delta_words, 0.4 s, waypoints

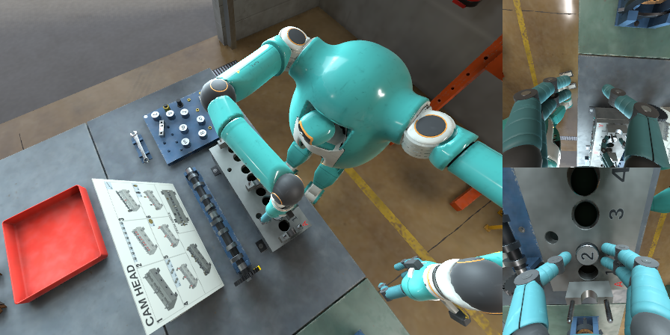R 75 714 161, -1 100 -1, 85 1 53, 44, tips 0 -31 146, 12 30 147, -12 30 147. L 338 610 -20, 1 100 0, -85 1 -53, 46, tips 0 33 146, 12 -31 147, -12 -31 147. Base. Camera 822, -1 91 41, 100 1 0

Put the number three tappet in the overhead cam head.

R left 5 up 44 away 3 open 1t500500500i500501500m500500500 L right 0 open 1t500500500i500499500m500499500 B501500500
